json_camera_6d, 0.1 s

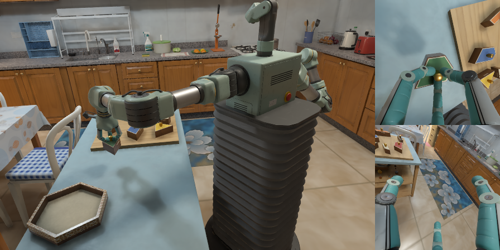R 484 -336 1510, -76 18 62, 56 -30 77, 142, tips 0 -82 147, 71 41 147, -71 41 147. L -340 56 1092, -8 68 73, -31 -71 63, 13, tips 0 14 145, 13 -6 145, -13 -7 145. Base. Camera 665, -4 -90 -43
{"right": {"position": [0.484, -0.336, 1.510], "rotation": [-0.320, -0.939, -0.126, 0.563, -0.295, 0.772], "gripper": 0.142, "thumb": [0.000, -0.082, 0.147], "index": [0.071, 0.041, 0.147], "middle": [-0.071, 0.041, 0.147]}, "left": {"position": [-0.340, 0.056, 1.092], "rotation": [-0.946, 0.174, -0.274, -0.314, -0.710, 0.631], "gripper": 0.013, "thumb": [0.000, 0.014, 0.145], "index": [0.013, -0.006, 0.145], "middle": [-0.013, -0.007, 0.145]}, "base": [0.000, 0.000, 0.000]}

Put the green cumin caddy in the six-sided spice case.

{"right": {"position": [0.484, -0.336, 1.509], "rotation": [-0.319, -0.939, -0.125, 0.563, -0.294, 0.773], "gripper": 0.142, "thumb": [0.000, -0.082, 0.147], "index": [0.071, 0.041, 0.147], "middle": [-0.071, 0.041, 0.147]}, "left": {"position": [-0.343, 0.053, 1.087], "rotation": [-0.937, 0.186, -0.296, -0.338, -0.699, 0.630], "gripper": 0.000, "thumb": [0.000, 0.002, 0.139], "index": [-0.003, 0.001, 0.136], "middle": [0.002, 0.001, 0.136]}, "base": [0.000, 0.000, 0.000]}
